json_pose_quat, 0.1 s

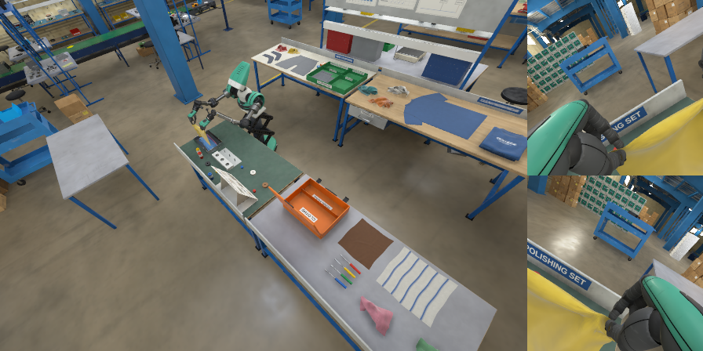R 707 -109 251, 26 19 -95, 96 5 27, 0, tips 16 42 122, 16 57 124, 7 45 62, -10 43 56, -22 41 51. L 702 80 267, 25 -20 -95, -96 8 -27, 0, tips 14 -35 124, 17 -49 124, 6 -45 62, -10 -43 56, -22 -42 51. Base. Camera 1314 1932 1656, -35 -52 -78, -74 67 -12
{"right": {"position": [0.707, -0.109, 0.251], "rotation": [0.030, 0.670, 0.724, 0.162], "gripper": 0.000, "thumb": [0.016, 0.042, 0.122], "index": [0.016, 0.057, 0.124], "middle": [0.007, 0.045, 0.062], "ring": [-0.010, 0.043, 0.056], "little": [-0.022, 0.041, 0.051]}, "left": {"position": [0.702, 0.080, 0.267], "rotation": [0.027, -0.658, 0.735, -0.163], "gripper": 0.000, "thumb": [0.014, -0.035, 0.124], "index": [0.017, -0.049, 0.124], "middle": [0.006, -0.045, 0.062], "ring": [-0.010, -0.043, 0.056], "little": [-0.022, -0.042, 0.051]}, "base": [0.000, 0.000, 0.000]}

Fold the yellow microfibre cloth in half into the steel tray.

{"right": {"position": [0.697, -0.110, 0.244], "rotation": [0.026, 0.671, 0.724, 0.159], "thumb": [0.017, 0.055, 0.117], "index": [0.019, 0.043, 0.118], "middle": [0.007, 0.045, 0.063], "little": [-0.021, 0.041, 0.051]}, "left": {"position": [0.694, 0.080, 0.259], "rotation": [0.027, -0.659, 0.735, -0.157], "thumb": [0.017, -0.055, 0.117], "index": [0.020, -0.033, 0.116], "middle": [0.006, -0.045, 0.063], "ring": [-0.010, -0.042, 0.056], "little": [-0.021, -0.042, 0.051]}}
